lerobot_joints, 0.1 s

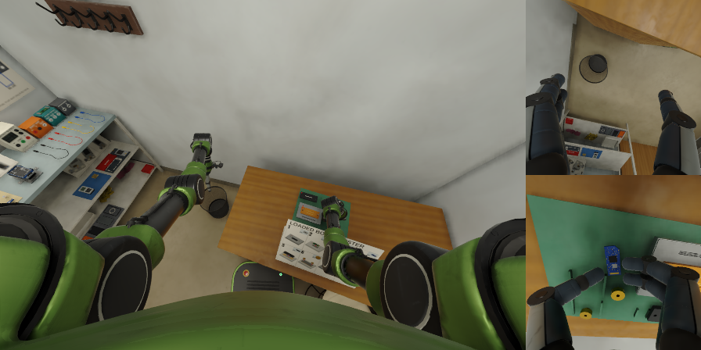R joints 16 7 53 -46 -60 -79, 430 -392 31, 0 0 -100, 6 100 0, 22, tips 0 -20 130, 12 19 131, -12 19 131. L joints 8 39 37 -6 -116 -9, 595 305 212, 0 0 -100, -100 0 0, 126, tips 0 75 145, 12 -74 147, -12 -74 147. Torso joints 830. Base. Camera 103 2 1070, 52 2 -86, 3 -100 0
{"right_j1.pos": 16.0, "right_j2.pos": 7.4, "right_j3.pos": 53.4, "right_j4.pos": -46.2, "right_j5.pos": -60.3, "right_j6.pos": -78.6, "right_grip.pos": 18, "right_thumb_x.pos": 0.0, "right_thumb_y.pos": -20.2, "right_thumb_z.pos": 129.6, "right_index_x.pos": 11.5, "right_index_y.pos": 19.1, "right_index_z.pos": 131.2, "right_middle_x.pos": -11.5, "right_middle_y.pos": 19.2, "right_middle_z.pos": 131.1, "left_j1.pos": 8.2, "left_j2.pos": 39.3, "left_j3.pos": 36.8, "left_j4.pos": -5.8, "left_j5.pos": -115.7, "left_j6.pos": -8.8, "left_grip.pos": 100, "left_thumb_x.pos": 0.0, "left_thumb_y.pos": 75.2, "left_thumb_z.pos": 145.4, "left_index_x.pos": 11.5, "left_index_y.pos": -74.1, "left_index_z.pos": 146.5, "left_middle_x.pos": -11.5, "left_middle_y.pos": -74.1, "left_middle_z.pos": 146.5, "t1.pos": 829.8, "forward.pos": 0.0, "left.pos": 0.0, "turn_left.pos": 0.0}

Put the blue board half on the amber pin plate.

{"right_j1.pos": 15.9, "right_j2.pos": 9.8, "right_j3.pos": 46.4, "right_j4.pos": -48.3, "right_j5.pos": -57.1, "right_j6.pos": -74.5, "right_grip.pos": 18, "right_thumb_x.pos": 0.0, "right_thumb_y.pos": -20.2, "right_thumb_z.pos": 129.7, "right_index_x.pos": 11.5, "right_index_y.pos": 19.1, "right_index_z.pos": 131.3, "right_middle_x.pos": -11.5, "right_middle_y.pos": 19.2, "right_middle_z.pos": 131.2, "left_j1.pos": 8.2, "left_j2.pos": 39.2, "left_j3.pos": 36.9, "left_j4.pos": -5.8, "left_j5.pos": -115.7, "left_j6.pos": -8.8, "left_grip.pos": 100, "left_thumb_x.pos": 0.0, "left_thumb_y.pos": 75.2, "left_thumb_z.pos": 145.4, "left_index_x.pos": 11.5, "left_index_y.pos": -74.1, "left_index_z.pos": 146.5, "left_middle_x.pos": -11.5, "left_middle_y.pos": -74.1, "left_middle_z.pos": 146.5, "t1.pos": 829.8, "forward.pos": 0.0, "left.pos": 0.0, "turn_left.pos": 0.0}
